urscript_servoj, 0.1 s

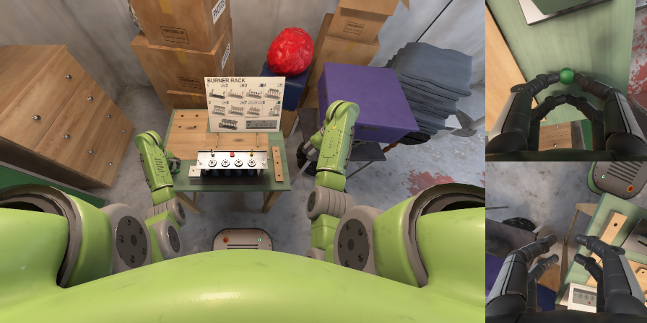R joints 18 -17 81 42 130 134 2, 482 -327 147, 0 0 -100, -34 94 0, 26, tips 18 -21 147, 18 21 147, -18 21 146, -18 -21 146. L joints 24 4 20 76 136 125 96, 464 369 13, 0 -1 -100, -96 26 0, 17, tips 19 17 146, 18 -16 146, -18 -5 141, -18 5 141. Torso joints 773. Base. Head 0 62. Camera 98 0 795, 47 0 -88, 0 -100 0
servoj([0.3125, -0.2985, 1.4085, 0.7393, 2.2708, 2.3425, 0.0418]) # right
rq_move(202) # right
set_thumb([0.018, -0.021, 0.147]) # right
set_index([0.018, 0.021, 0.147]) # right
set_middle([-0.018, 0.021, 0.146]) # right
set_ring([-0.018, -0.021, 0.146]) # right
servoj([0.4247, 0.0719, 0.3452, 1.3337, 2.3779, 2.1857, 1.6834]) # left
rq_move(221) # left
set_thumb([0.019, 0.017, 0.146]) # left
set_index([0.018, -0.016, 0.146]) # left
set_middle([-0.018, -0.005, 0.141]) # left
set_ring([-0.018, 0.005, 0.141]) # left
set_torso([0.773])
set_base([0.000, 0.000, 0.0000])
set_head([-0.0017, 1.0826])

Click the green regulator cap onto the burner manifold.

servoj([0.3129, -0.2996, 1.4092, 0.7400, 2.2709, 2.3426, 0.0414]) # right
rq_move(201) # right
set_thumb([0.018, -0.022, 0.147]) # right
set_index([0.018, 0.020, 0.147]) # right
set_ring([-0.018, -0.020, 0.146]) # right
servoj([0.4217, 0.0540, 0.3762, 1.3537, 2.3447, 2.2386, 1.6536]) # left
rq_move(250) # left
set_thumb([0.019, -0.011, 0.132]) # left
set_index([0.018, 0.021, 0.125]) # left
set_middle([-0.018, 0.019, 0.127]) # left
set_ring([-0.018, -0.019, 0.127]) # left
